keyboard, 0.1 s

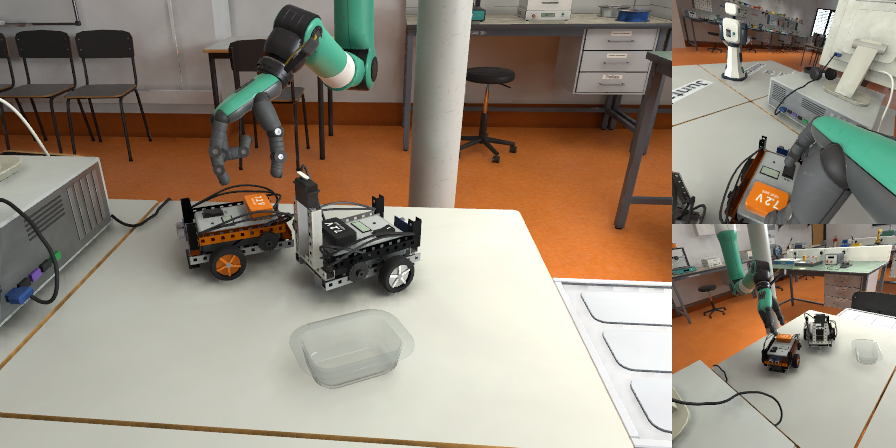R -154 327 867, 11 94 -32, -94 0 -33, 46, tips 22 13 153, 22 103 155, 8 55 93. Camera 479, -1 45 90, 100 2 0

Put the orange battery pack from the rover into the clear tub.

> d1 f7 s1 x4 thumb 0 4 0 index 0 -5 0
